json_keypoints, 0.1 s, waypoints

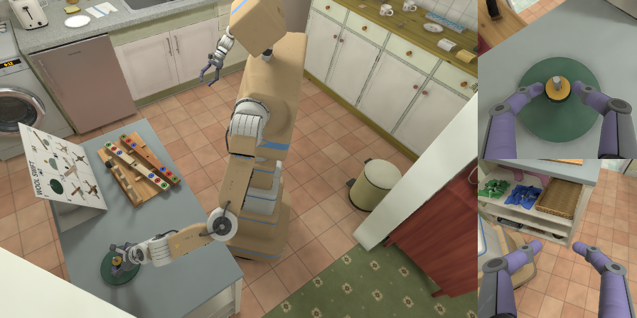R 373 -349 130, 36 68 -65, 88 -47 0, 41, tips 0 -29 146, 0 28 147. L 422 644 50, 69 7 -72, 10 -99 -1, 37, tips 0 27 145, 0 -26 146. Base. Camera -73 858 1100, 12 -59 -80, -98 -22 1
{"right": {"points": [330.1, -430.3, 207.3, 346.1, -335.0, 129.9, 399.9, -363.5, 129.9], "thumb": [0.0, -29.0, 145.7], "index": [0.0, 28.5, 146.5]}, "left": {"points": [339.5, 635.1, 136.8, 425.2, 615.7, 50.2, 419.5, 672.3, 50.5], "thumb": [0.0, 27.4, 145.3], "index": [0.0, -26.0, 145.7]}, "base": [0.0, 0.0, 0.000]}

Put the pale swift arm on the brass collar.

{"right": {"points": [330.0, -430.6, 207.2, 345.6, -335.1, 129.8, 400.0, -363.7, 130.0], "thumb": [0.0, -29.3, 145.8], "index": [0.0, 28.8, 146.6]}, "left": {"points": [329.3, 633.6, 156.4, 415.4, 613.7, 70.4, 409.7, 670.0, 70.3], "thumb": [0.0, 26.4, 145.4], "index": [0.0, -23.5, 145.6]}, "base": [0.1, 0.1, 0.000]}
